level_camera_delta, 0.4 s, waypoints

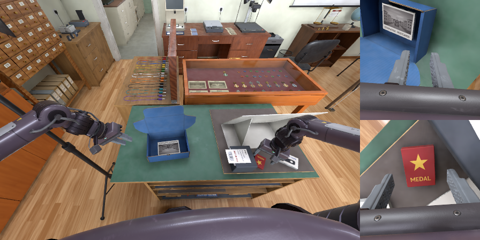R 446 668 284, 0 100 0, -83 0 56, 77. L -250 535 310, 47 87 17, -85 49 -19, 30. Base. Camera 740, 0 78 63, 100 0 0

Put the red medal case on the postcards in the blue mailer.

R502546502 L500500500 B500500500
